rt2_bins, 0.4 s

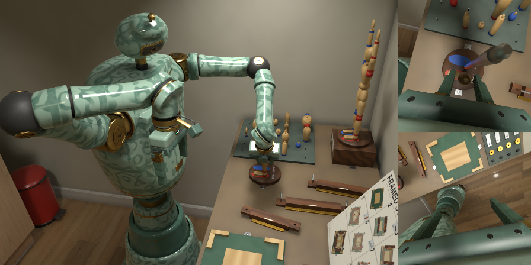R 299 -289 407, 0 0 -100, -1 -100 0, 110. L 428 196 91, -6 44 -90, 99 13 -1, 40. Base. Camera 665 -896 953, -36 76 -54, 92 38 -7

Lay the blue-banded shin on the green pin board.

0 128 128 128 128 128 128 0 128 131 165 128 128 128 163 128 128 128
